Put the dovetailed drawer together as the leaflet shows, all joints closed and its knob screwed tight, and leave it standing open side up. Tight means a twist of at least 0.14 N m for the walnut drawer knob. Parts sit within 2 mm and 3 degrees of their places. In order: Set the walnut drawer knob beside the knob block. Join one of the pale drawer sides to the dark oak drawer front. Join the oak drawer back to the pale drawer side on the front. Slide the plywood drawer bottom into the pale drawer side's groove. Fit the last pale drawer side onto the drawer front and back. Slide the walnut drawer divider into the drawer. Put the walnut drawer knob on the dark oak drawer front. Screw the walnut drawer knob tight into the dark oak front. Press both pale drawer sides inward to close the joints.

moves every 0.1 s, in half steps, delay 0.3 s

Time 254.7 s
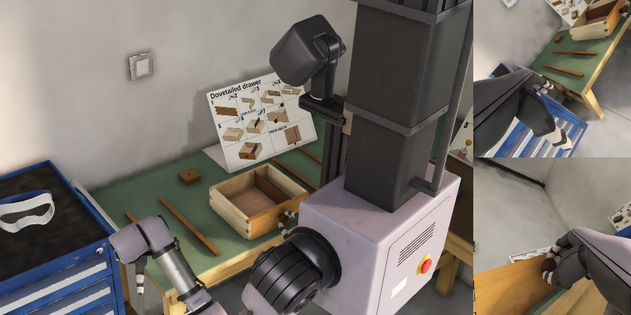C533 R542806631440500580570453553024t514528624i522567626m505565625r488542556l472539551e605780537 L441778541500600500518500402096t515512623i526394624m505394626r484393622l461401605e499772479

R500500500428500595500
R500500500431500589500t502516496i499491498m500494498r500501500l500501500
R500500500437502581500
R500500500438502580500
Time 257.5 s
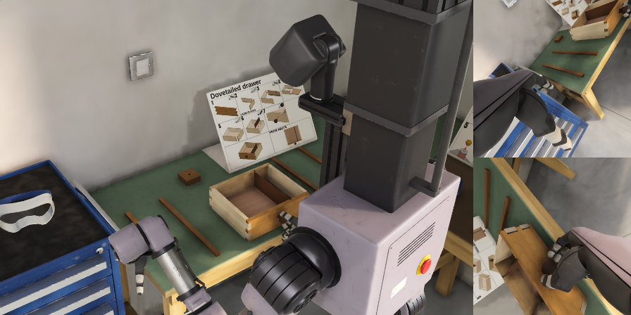C533 R542806632441500581538588528036t515521624i523572626m505572625r489540566l473537559e605779521 L440778541499600500518500402096t515512623i526394624m505394626r484393622l461401605e499772479

R499502501571498409500
R500502500575498402500
R500502500575498402500
R500502500574498404500
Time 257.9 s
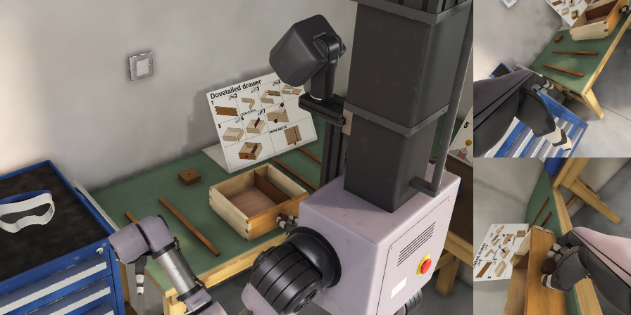C533 R541806631441500581578525557037t515521624i523572626m505573625r489540566l473537559e604780528 L441778541499600500518500402096t515512623i526394624m505394626r484393622l461401605e499772479

R499502501572498408500t500502500i500497500m500499500
R501502501559498423500t500505500i499494500m500495500
R501500501543498444500i499494500
R501502501523498469500t500504500i499494500m500495500
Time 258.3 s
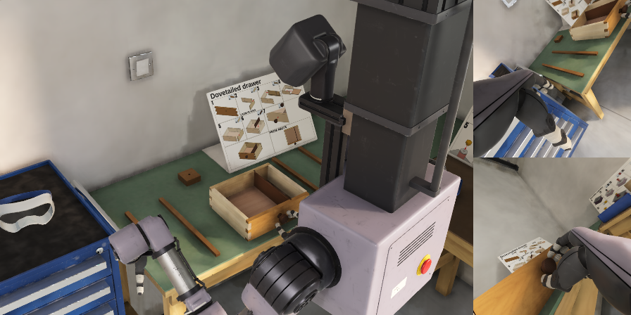C533 R541806631441500580570451552037t515521624i523572626m505573625r489540566l473537559e605780539 L441778541499600500518500402096t515512623i526394624m505394626r484393622l461401605e499772479

R500502500t500504500i500499499m500495500
R500502500501500499500t500504500m500495500
Rt501500500i500496499m500499500
Rt501505499i499492499m500497499r500500499
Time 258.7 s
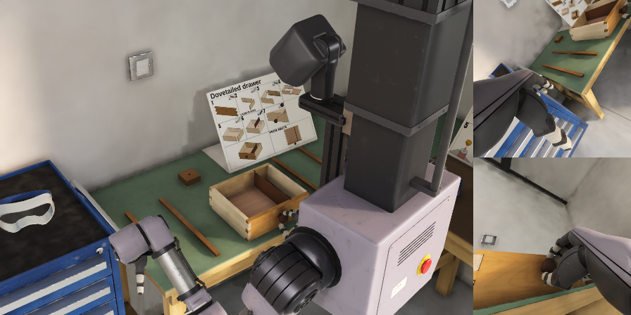C533 R541806631440500580540413530027t515526624i522568626m505567625r489540566l473537559e607778549 L441778541500600500518500402096t515512623i526394624m505394626r484393622l461401605e499772479

Rt501511497i499489498m500495497r500500497l500500498
Rt501515496i499488498m500493497
Ri499489497r500500497l500500497
Rt501515496i499488497m500493498r500500497
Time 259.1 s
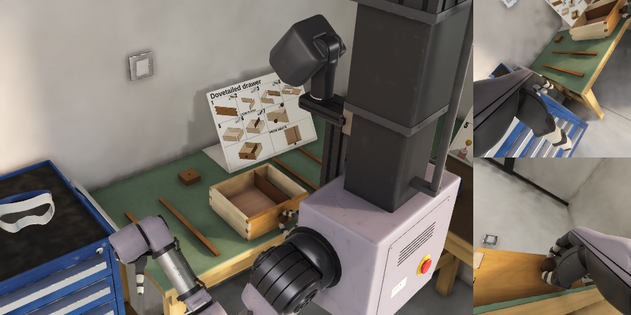C533 R542806631440499580540413529025t515527624i522567626m505566625r489540565l473537559e607778549 L441778541500600500518500402096t515512623i526394624m505394626r484393622l461401605e499772479

Rl500500498
Rt502515496r500500497l500500498
Rr500501497l500500498
hold
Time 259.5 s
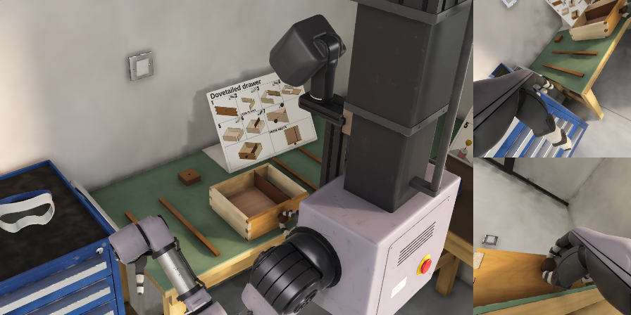C533 R542806631440499580540413529024t515528624i522567626m505565625r489540561l473537556e607778549 L441778541500600500518500402096t515512623i526394624m505394626r484393622l461401605e499772479

Rr500501498l500501498
hold
Rr500501498l500501498
hold
hold
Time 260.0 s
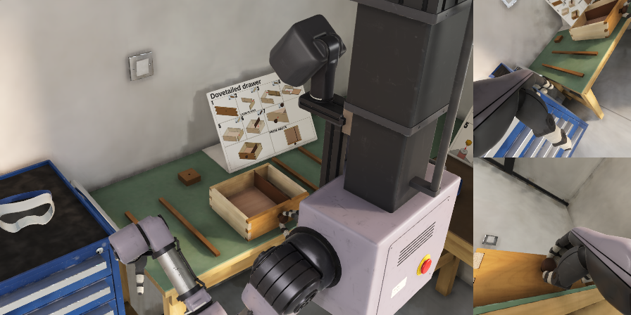C533 R542806631440499580540413529023t515528624i522567626m505565625r488541557l473538553e607778549 L441778541500600500518500402096t515512623i526394624m505394626r484393622l461401605e499772479

Rr500501499l500501499
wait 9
R497500500497500503500t502518494i499487496m500492496r500500501l500501500
R497500500491500508500t503528489i499482494m500487494
R497500500481500524500t504529489i498481494m500486494
R499500499471500536500t504530489
R499500499467500543500
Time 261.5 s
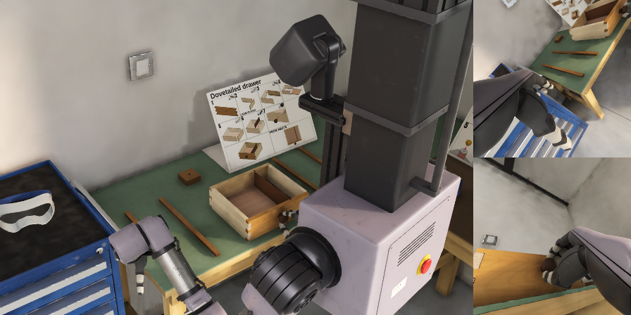C533 R541806631440500580541414530023t514528624i522567626m505565625r488543556l472540551e606778548 L441778541500600500518500402096t515512623i526394624m505394626r484393622l461401605e499772479

R499500499467500543500r500500499
R499500499480500528500
hold
Rt506527490i499483495m500488495
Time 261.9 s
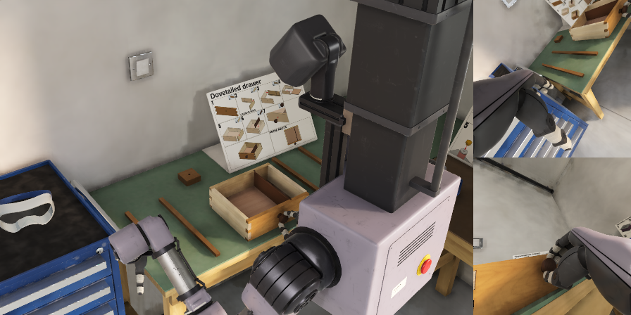C533 R541806631440500580558431543022t513528624i522566626m505565625r488543556l472540551e606779544 L441778541500600500518500402096t515512623i526394624m505394626r484393622l461401605e499772479

Rt505521493i499486496m500491496l500500499
hold
R499500501491500508500
R499500501476500529500
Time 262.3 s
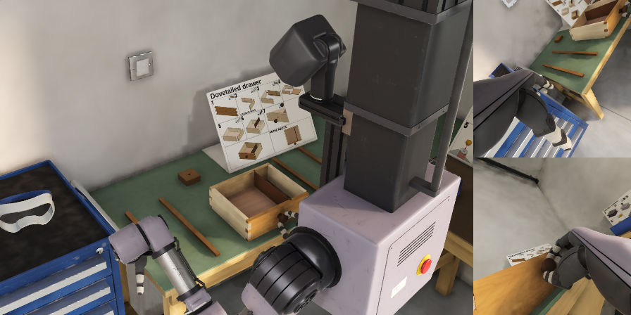C533 R541806631440499580566442549022t514528624i522566626m505565625r488543555l472540551e605779541 L441778541500600500518500402096t515512623i526394624m505394626r484393622l461401605e499772479

R499500499465500545500
R499500499464502549500t504523492i499485495m500490496
R499500499473502538500t504526491i499483495m500489496
R499500499486500520500t505529489i498482494m500488495
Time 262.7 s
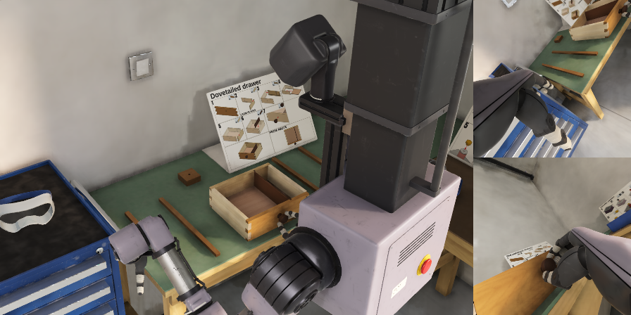C533 R541806631440500580570452553023t515528624i522567626m505565624r488543555l472540550e605780539 L441778541500600500518500402096t515512623i526394624m505394626r484393622l461401605e499772479

Rt505530488i498481494m500487495
hold
hold
R499500501484500521500
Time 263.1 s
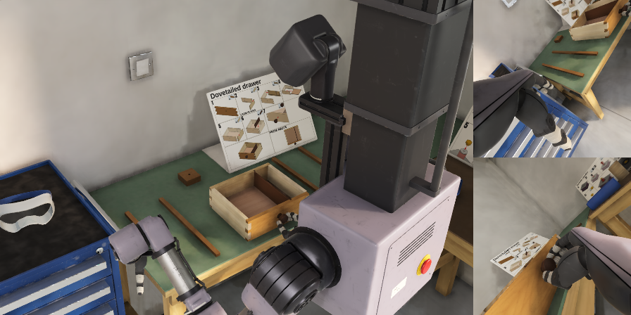C533 R541806631440499580579482559022t515528624i522566626m505564625r488543555l472540550e604780533 L441778541500600500518500402096t515512623i526394624m505394626r484393622l461401605e499772479

R499498501468500542500
R500498500461500549500
R500498500467500543500
R500500500480500528500
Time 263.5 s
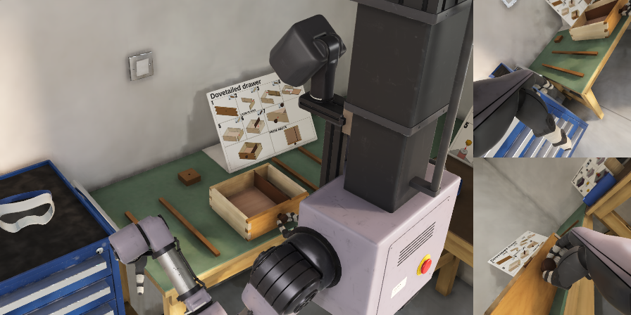C533 R541806631440499580580494560022t515528624i522567626m505564625r488543555l472540550e604780533 L441778541500600500518500402096t515512623i526394624m505394626r484393622l461401605e499772479

R500500500491500511500
hold
hold
hold
